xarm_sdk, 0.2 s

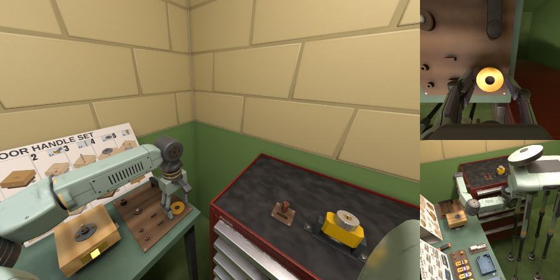R 617 -164 23, 0 0 -100, 26 -97 0, 66. Base. Camera 232 -52 474, 75 -51 -42, -57 -82 0
arm.set_servo_cartesian([616.8, -163.5, 22.6, 179.8, 0.3, 14.9])
arm.set_gripper_position(468)
base.move(0.0, 0.0, 0.0)

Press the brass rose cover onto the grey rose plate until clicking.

arm.set_gripper_position(319)
